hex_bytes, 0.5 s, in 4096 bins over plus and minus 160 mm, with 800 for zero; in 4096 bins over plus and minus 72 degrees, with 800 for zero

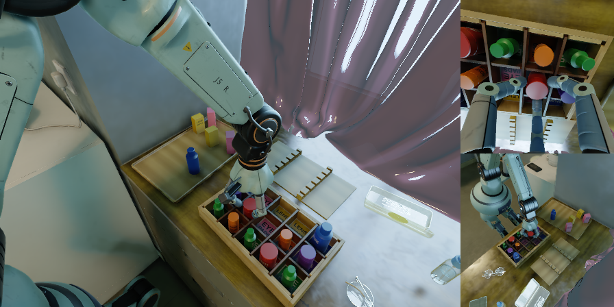R 37 512 367, 1 100 0, -35 0 94, 40, tips 0 -29 146, 24 14 146, -24 14 147. Base. Camera 573, -2 68 73, 100 3 0

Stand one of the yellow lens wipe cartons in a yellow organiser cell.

8018F95CD8058017A9B9B80080E8007F37FB80080F7F9800800800800
